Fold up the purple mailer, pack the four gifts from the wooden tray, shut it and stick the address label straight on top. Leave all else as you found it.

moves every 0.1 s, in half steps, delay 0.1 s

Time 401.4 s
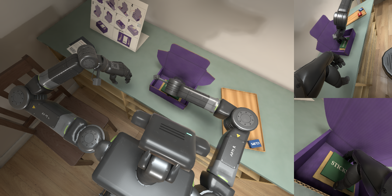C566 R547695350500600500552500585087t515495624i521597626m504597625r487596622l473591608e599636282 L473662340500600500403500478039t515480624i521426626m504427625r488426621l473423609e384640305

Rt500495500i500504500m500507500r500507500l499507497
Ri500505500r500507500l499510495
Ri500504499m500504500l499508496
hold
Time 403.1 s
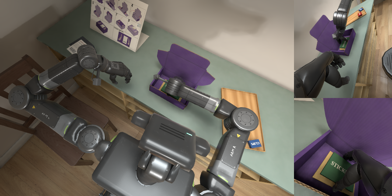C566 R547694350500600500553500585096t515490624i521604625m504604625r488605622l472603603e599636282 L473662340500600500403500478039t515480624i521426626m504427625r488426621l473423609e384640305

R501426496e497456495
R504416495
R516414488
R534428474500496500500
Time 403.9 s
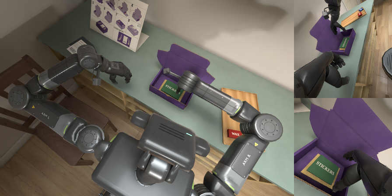C566 R558671342500600500549500587096t515490624i521604625m504604625r488605622l472603603e610625272 L473662340500600500403500478039t515480624i521426626m504427625r488426621l473423609e384640305

R595496429500488500500e573506402
R597496430498488499500e570510393
R598496440498488499500
R605496453500490500500
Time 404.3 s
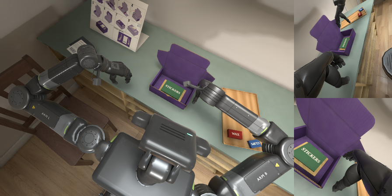C566 R577670328500600500542500591096t515490624i521604625m504604625r488605622l472603603e625626252 L473661340500600500403500478039t515480624i521426626m504427625r488426621l473423609e384640305

R609498473500490500500
R613498484500490500500
R610500485500490500500e518512428
R606502478500490500500
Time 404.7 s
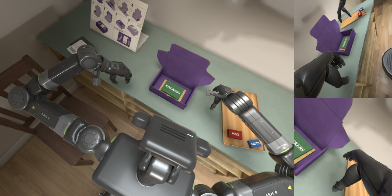C566 R599669322500600500535500594096t515490624i521604625m504604625r488605622l472603603e634631233 L473662340500600500403500478039t515480624i521426626m504427625r488426621l473423609e384640305

R588504454500492500500
R570508428500492500500
R556510406500490500500
R548512397500490500500
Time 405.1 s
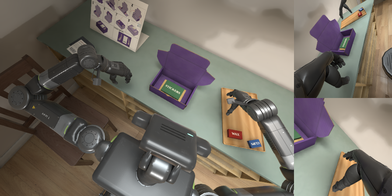C566 R617671314500600500529500596096t515490624i521604625m504604625r488605622l472603603e636634216 L474662340500600500403500478039t515480624i521426626m504427625r488426621l473423609e384640305

R545514392500492500500
R543516392500492500500
R538522403500492500500
R533528420500492500500
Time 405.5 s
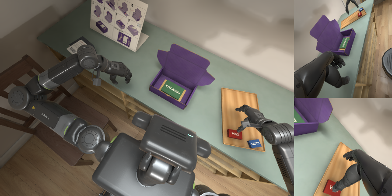C566 R627674293500600500522500597096t515490624i521604625m504604625r488605622l472603603e634639192 L474661340500600500403500478039t515480624i521426626m504427625r488426621l473423609e384640305

R520530450
R511526474
R503518490
hold
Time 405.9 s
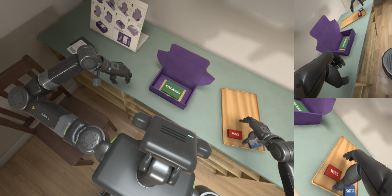C566 R632680281500600501519499598096t515490624i521604625m504604625r488605622l472603603e629641179 L474661340500600500403500478039t515480624i521426626m504427625r488426621l473423609e384640305

hold
hold
R500502500t500508501i500493501m500494500r500495500l500499501
R500506500t500514501i500488501m500489500r500490500l501495503
R499512498t500513500i500488500m500488500r500489500l501494503
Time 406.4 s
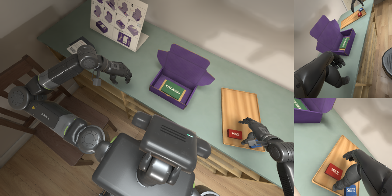C566 R632681280500600500519500598090t515495624i521599626m504600625r488602622l472603603e629641179 L474661340500600500403500478039t515480624i521426626m504427625r488426621l473423609e384640305

R499516498t500509499i500491499m500489500r500489500l500492504
R499524498t500510500i500496500m500496500r500492500l500491504
R498530499t500502500i500499500m500499500r499500500l500501500
R498540499i500499500m500498500r500498500l500496501
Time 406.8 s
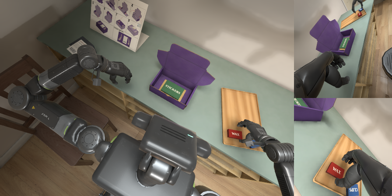C566 R632685280500600500519500598065t515509624i521588626m504589625r488589622l472592608e629641178 L474661340500600500403500478039t515480624i521426626m504427625r488426621l473423609e384640305

R498548499
R498548499
R498544499l499502499
R500530500
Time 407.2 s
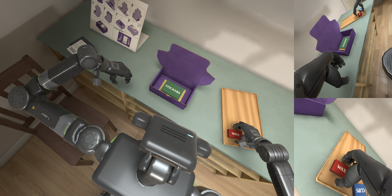C566 R631695280500600500519500598065t515507624i521587625m504587625r488588622l473586610e629642178 L474661340500600500403500478039t515480624i521426626m504427625r488426621l473423609e384640305

R500518500
hold
hold
hold
Rt500504500i500497500m500497500r500498500l499502499
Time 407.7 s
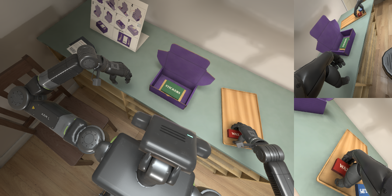C566 R631698280501600501519499598065t515507624i521587625m504587625r488587622l473586610e629642178 L473661340500600500403500478039t515480624i521426626m504427625r488426621l473423609e384640305

Rt500509500i500492500m500492500r500492500l499496499
R501502498t500513500i500488500m500488500r500489500l499493499
Rt500513500i500488500m500488500r500488500l500493499
Rt500511500i500488500m500488500r500488500l500491499
Rt500510500i500488500m500489500r500489500l500489500
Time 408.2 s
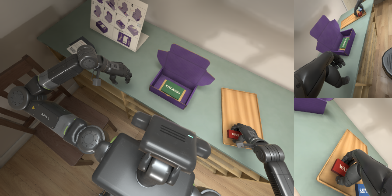C566 R631698280500600500519500598045t515515624i521576625m504576625r488576622l473579609e629642178 L473661340500600500403500478039t515480624i521426626m504427625r488426621l473423609e384640305

Rt500503500i500499500m500501500r500499499l500494500
Rt501513498i500497499m500501499r500499499
Rt501521495i500494497m500499498r500499499
Rt501521496i500492498
